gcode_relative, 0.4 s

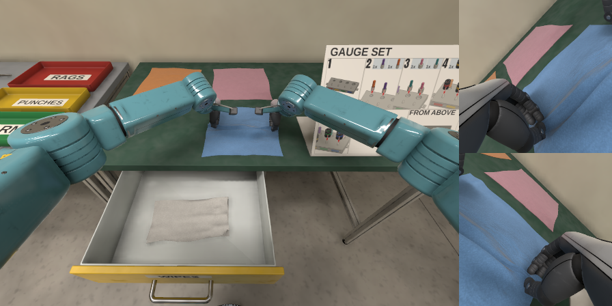R 675 -150 863, 1 0 -100, 100 -7 1, 9, tips 16 40 120, 21 61 123, 4 68 124. L 687 52 863, 2 0 -100, -100 7 -2, 5, tips 17 -43 118, 21 -59 122, 4 -67 123. Base. Head 0 49. Camera 166 0 1311, 66 0 -75, 0 -100 0

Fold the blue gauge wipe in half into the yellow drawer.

T1 G91 G1 X2.6 Y-0.1 Z0.2 A0.0 B0.0 C0.0 S15.4
T1 M100 (thumb) -0.7 -4.6 1.4
T1 M100 (index) 0.1 2.3 1.2
T1 M100 (middle) 0.0 -0.3 1.1
T2 G91 G1 X2.7 Y0.1 Z-0.3 A0.0 B0.0 C0.0 S19.9
T2 M100 (thumb) -1.4 13.9 6.0
T2 M100 (index) 0.1 -8.7 3.2
T2 M100 (middle) 0.0 -3.9 2.2
